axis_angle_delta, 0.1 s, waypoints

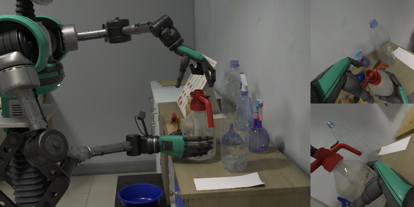R 567 -76 932, 87 49 0, 49 -87 1, 96, tips 16 -14 121, 21 109 122, 5 108 123, -12 107 122, -28 105 102. L 563 -57 1110, 0 -6 -100, -99 12 0, 96, tips 15 10 124, 23 -99 126, 6 -104 126, -10 -40 67, -21 -39 60. Base. Camera 363 -1371 1331, 5 98 -21, 100 -6 -5

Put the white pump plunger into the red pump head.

right position: 0.0 0.0 0.0; rotation: 0.24 0.13 0.96 0.5; gripper: 9.3; thumb: -0.4 1.3 0.2; index: 0.0 -0.9 0.3; middle: 0.0 -0.2 0.0; ring: 0.1 -0.4 0.1; little: 0.0 -0.1 0.0
left position: 0.8 1.9 0.5; rotation: 0.00 0.00 -1.00 2.9; gripper: 7.6; thumb: 0.0 -1.4 0.1; index: 0.0 0.7 -0.1; middle: 0.0 1.1 0.0; ring: 0.0 0.0 -0.1; little: 0.0 0.0 -0.1
base: 0.0 0.0 0.0
